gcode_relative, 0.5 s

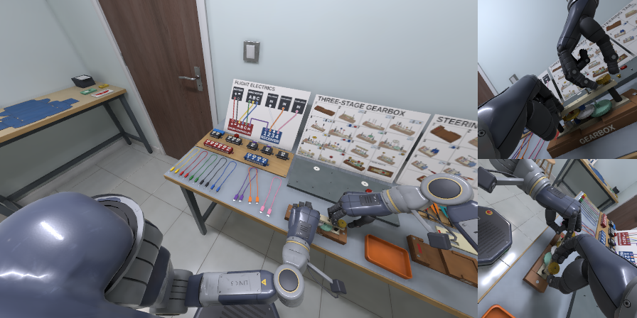R 438 -169 82, 0 0 -100, -13 99 0, 30, tips 15 24 125, 23 69 125, 7 69 125, -10 41 66, -21 39 59. L 435 -66 71, 77 -2 -63, -63 1 -77, 0, tips 21 -44 80, 17 -47 124, 6 -43 74, -10 -40 66, -22 -38 60. Base. Camera 105 34 574, 64 31 -70, 43 -90 0

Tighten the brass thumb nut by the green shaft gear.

T1 G91 G1 X0.0 Y0.0 Z0.0 A0.0 B0.0 C0.0 S18.4
T1 M100 (thumb) -0.1 4.6 -0.9
T1 M100 (index) 0.0 -8.5 0.1
T1 M100 (middle) 0.0 -6.3 -0.2
